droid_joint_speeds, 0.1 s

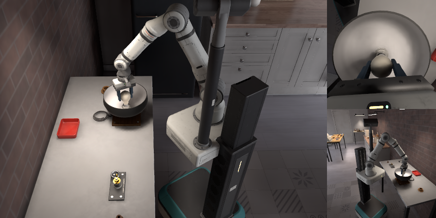R joints -43 24 117 -1 38 50, 399 311 147, 1 0 -100, 12 99 0, 57. Torso joints 568. Base. Camera -765 840 1191, 62 -42 -67, -54 -84 2

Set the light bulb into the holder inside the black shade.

[0.00, 0.01, -0.01, 0.00, 0.01, 2.08, 0.52, 0.000, 0.000, 0.000, 0.00]
